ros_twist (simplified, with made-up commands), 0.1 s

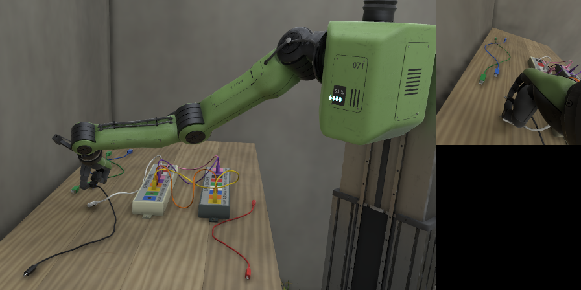R 401 -657 51, 15 -21 -97, -86 -51 -2, 3, tips 17 34 106, 18 58 108, 7 45 63, -10 43 56. Base. Camera 898 510 543, -62 -73 -27, -77 64 4

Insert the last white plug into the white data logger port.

twist: {linear: {x: -0.029, y: -0.014, z: 0.142}, angular: {x: 0.04, y: 0.04, z: -0.48}}
gripper: {position: 0.000}
thumb: {thumb_x: 0.000, thumb_y: 0.000, thumb_z: 0.000}
index: {index_x: 0.000, index_y: 0.000, index_z: 0.000}
middle: {middle_x: 0.000, middle_y: 0.000, middle_z: 0.000}
ring: {ring_x: 0.000, ring_y: 0.000, ring_z: 0.000}
cmd_vel: {linear: {x: 0.000, y: 0.000}, angular: {z: 0.00}}
